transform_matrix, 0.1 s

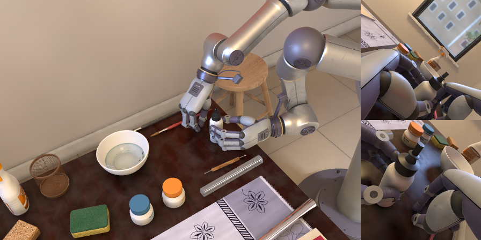R 645 158 19, 0 0 -100, 61 79 0, 4, tips 17 40 137, 23 61 138, 6 59 137, -11 28 71. L 581 200 68, 94 -32 -8, -33 -94 -8, 30, tips 16 -28 136, 25 -75 137, 6 -74 138, -14 -72 133. Camera 531 990 901, 14 -69 -71, -99 -12 -7
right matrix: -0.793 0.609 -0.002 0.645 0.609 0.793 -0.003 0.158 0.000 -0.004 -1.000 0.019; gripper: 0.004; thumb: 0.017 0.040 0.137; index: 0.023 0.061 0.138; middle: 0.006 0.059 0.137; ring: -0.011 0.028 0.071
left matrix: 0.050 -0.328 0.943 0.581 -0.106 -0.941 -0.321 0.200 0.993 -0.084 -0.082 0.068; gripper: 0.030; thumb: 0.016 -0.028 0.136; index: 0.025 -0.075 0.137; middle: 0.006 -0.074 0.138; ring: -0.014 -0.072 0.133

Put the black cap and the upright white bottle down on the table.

right matrix: -0.793 0.610 -0.002 0.645 0.610 0.793 -0.003 0.158 0.000 -0.004 -1.000 0.017; gripper: 0.000; thumb: 0.016 0.050 0.133; index: 0.023 0.055 0.136; middle: 0.005 0.056 0.136
left matrix: 0.050 -0.328 0.943 0.581 -0.106 -0.941 -0.321 0.200 0.993 -0.083 -0.082 0.066; gripper: 0.016; thumb: 0.018 -0.058 0.125; index: 0.026 -0.062 0.134; middle: 0.005 -0.061 0.132; ring: -0.016 -0.069 0.132
